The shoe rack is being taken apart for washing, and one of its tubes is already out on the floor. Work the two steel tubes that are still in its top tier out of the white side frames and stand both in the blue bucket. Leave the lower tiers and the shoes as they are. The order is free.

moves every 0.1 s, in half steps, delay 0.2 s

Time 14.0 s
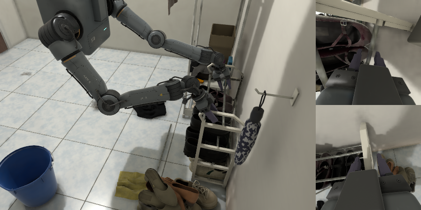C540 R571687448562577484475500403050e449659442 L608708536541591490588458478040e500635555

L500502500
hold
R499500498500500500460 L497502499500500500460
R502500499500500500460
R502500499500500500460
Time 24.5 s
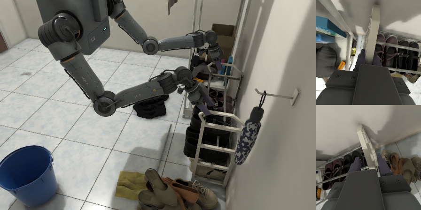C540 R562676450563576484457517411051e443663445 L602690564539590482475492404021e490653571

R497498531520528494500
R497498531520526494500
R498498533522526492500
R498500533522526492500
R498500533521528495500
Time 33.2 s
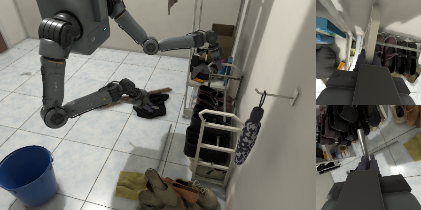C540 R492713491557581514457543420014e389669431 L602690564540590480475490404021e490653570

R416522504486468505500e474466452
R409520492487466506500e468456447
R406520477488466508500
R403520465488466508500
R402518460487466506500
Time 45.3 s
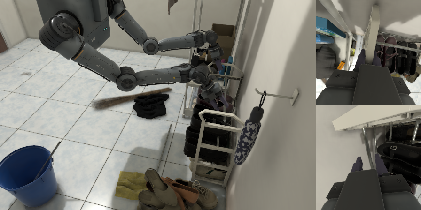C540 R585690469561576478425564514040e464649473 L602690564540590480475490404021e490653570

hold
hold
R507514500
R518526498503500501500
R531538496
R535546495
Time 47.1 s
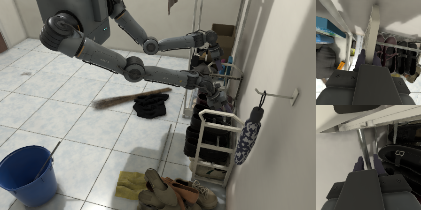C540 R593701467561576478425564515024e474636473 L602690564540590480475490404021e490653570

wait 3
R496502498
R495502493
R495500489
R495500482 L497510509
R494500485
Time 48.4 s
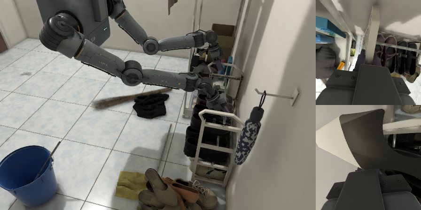C540 R592701463561576478425564515014e471640471 L602690565539590480475490404021e491653570

R496500505500496500500
R493502507500490500500
R487504509500482500500e470540482
R480502514500474500500
R478502525500474500500
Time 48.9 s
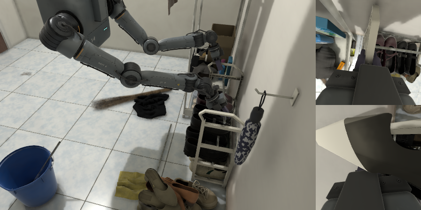C540 R592701463562576481424564510014e470642471 L602690565539590480475490404021e491653570

R479502536503478501500
R469502550503482501500
R454502553500488500500
R428502544
R408500536500498500500 L496510505
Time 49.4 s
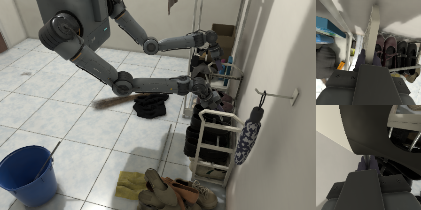C540 R584701472564576495424564495014e460653469 L602690565539590480475490404021e490653570

R400502535500494500500 L496508501501500502500
R398506536498488501500e410548489 L493506497506500501500
R402512538496480501500e411540483 L493506497507500500500
R406520543493470500500 L495504496510500500500
R405524546491466501500 L495502496510500500500
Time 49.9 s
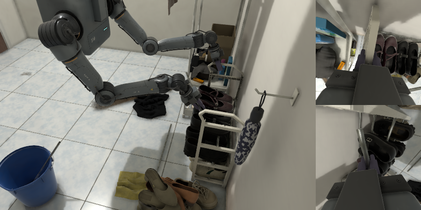C540 R559702482565576499424564487014e437668469 L602689563540590483475493404021e490653571

R406524547491464501500 L494502499510500500529
R408524546491462501500 L496502501
R405524546492462503500 L496500505506500501500
R405526546492464503500e422506493
R405526546491464501500e426502488
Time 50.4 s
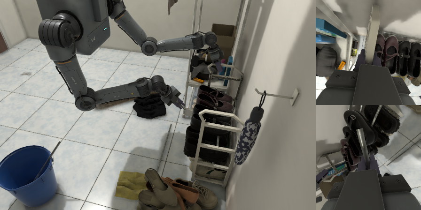C540 R533708494562577514434561457014e413675468 L601689561541590487475498403021e489654572

R404524544491462501500e429498488
R407524542491462501500
R407524542491464501500
R406524543492464503500
R406524543492462503500
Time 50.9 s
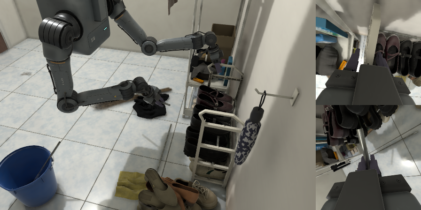C540 R506714506554580527453555431014e392676464 L601689562541591489475500403050e489655573

R406524543491462501500
R405524541491464501500 L496492501501500497500
R403524540491464501500e466488461 L493480500498500494500
R403522540491464501500e473488458 L484464501496500491500
R401522536491462501500e474484459 L478450503497500485540
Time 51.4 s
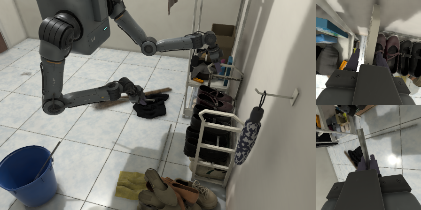C540 R480721518541583537481548414014e378672456 L600688562542590489475500403050e488655573

R398516521493462500500e471480454 L470454499496500481540
R396510504492464498500 L461466493494500477540
R392506487491464497500 L455480485492500474540
R389502477489464495500 L450486481492500474540
R388500475489464495500 L452490480494500473526
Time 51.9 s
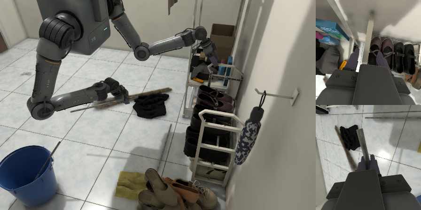C540 R452725523528586542513540409014e370667442 L592677561557581485475500403060e477663570

R389500477489464495500 L457490483495500475500
R391500475489464495500 L469492490495500482500
R391500475491464497500 L481494494497500488500
R393500474491464497500 L492496496498500494500
R393500474489464495500
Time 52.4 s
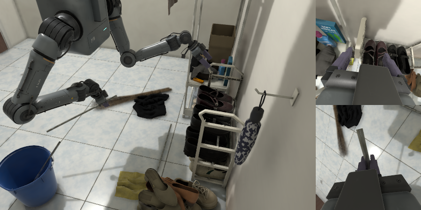C540 R420725516518589541546530416014e362654423 L580674557573566481475500403093e457671564

R396500476491466494500
R403500479491468494500
R427500482492476496500
R453500488494484499500
R479500495
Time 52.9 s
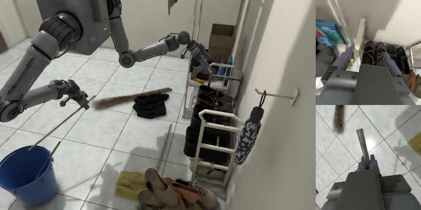C540 R392725509509592538572520434014e356641412 L580674557574564481475500403093e455671563

hold
hold
hold
hold
hold
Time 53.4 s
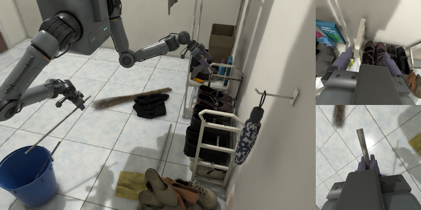C540 R388725508508593537575519437014e354639411 L580674557574564481475500403093e455671563

R502500499
R503500498
hold
hold
hold
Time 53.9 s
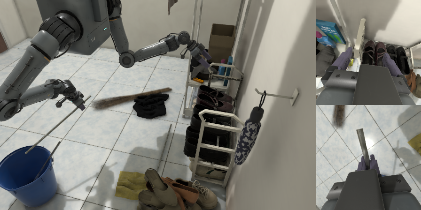C540 R388725508508593537575519437014e355639411 L580674557574564481475500403093e455671563

R490502490502500496500
R479504476507500493500
R462510456513502487500
R448514439518504480500
R438514431523506477500
R437514429524504479500
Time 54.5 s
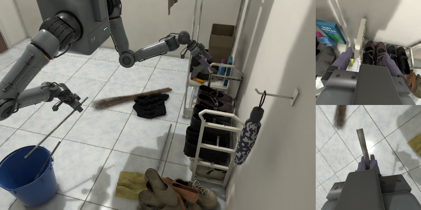C540 R384726503514590542576518437014e356633405 L580674557574564481475500403093e455671563

R442518433521504478500
R445524438520504479500
R448534446516504481500 L499500503
R452542451514504485500
R455546456511502488500
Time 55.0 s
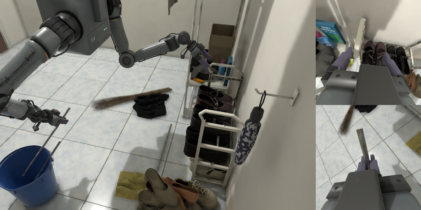C540 R367731484533574558577515437014e359622397 L580674557574564481475500403093e455671563

R457550455511502488500
R459550458509502489500
R462548463508502490500
R474544472505502494500
R484540484502502499500
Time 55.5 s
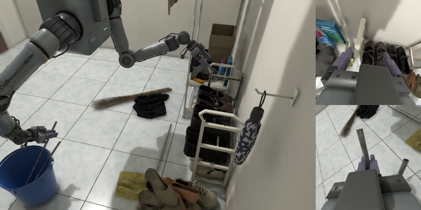C540 R356743472543562565577513437014e353630406 L580674557574564481475500403093e455671563

R494536492
R499532496
R501524497498500501500
R499516498
hold
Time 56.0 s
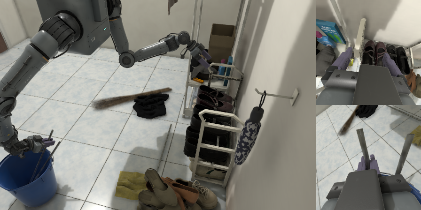C540 R351755467547558567576512436014e350639416 L580674557574564481475500403093e455671563

hold
R501500502502500499500
hold
R501498502502500499526
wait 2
R500500500
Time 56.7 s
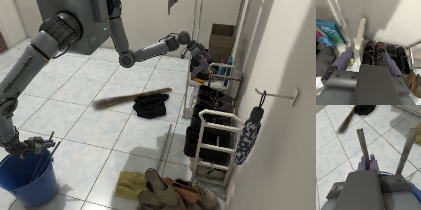C540 R351757466546560566576512436014e350640416 L580674557574564481475500403093e455671563

hold
hold
hold
R495494493
R490486485500500500540
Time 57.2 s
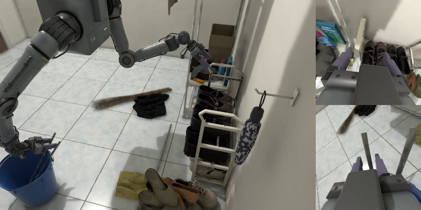C540 R351757467546559566576512436040e350640417 L580674557574564481475500403093e455671563

R481472472500500500540
R477458467500500500540
R482442474500500500540
R490428485500500500534
R497422495
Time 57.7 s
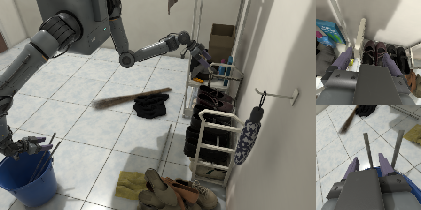C540 R347749461546560566576512436067e349635413 L580674557574564481475500403093e455671563

R501426502
R502444503
R502464503
R501482502
hold
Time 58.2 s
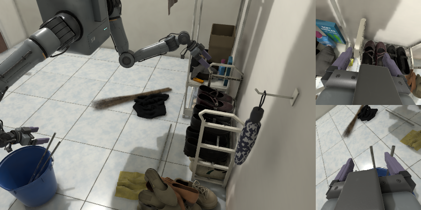C540 R346732460546560566576512436094e351620401 L580674557574564481475500403093e455671563

hold
hold
hold
hold
hold
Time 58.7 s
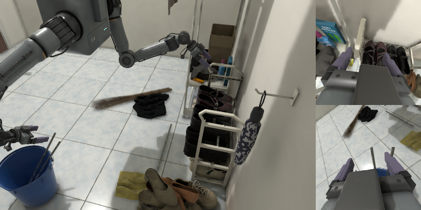C540 R346729460546560566576512436094e352619400 L580674557574564481475500403093e455671563

hold
hold
hold
hold
hold
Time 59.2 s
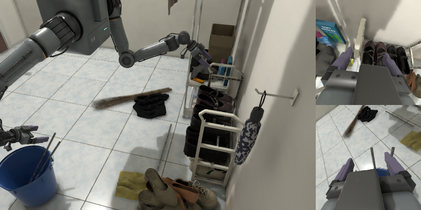C540 R346729460546559566576512436094e352619400 L580674557574564481475500403093e455671563

done
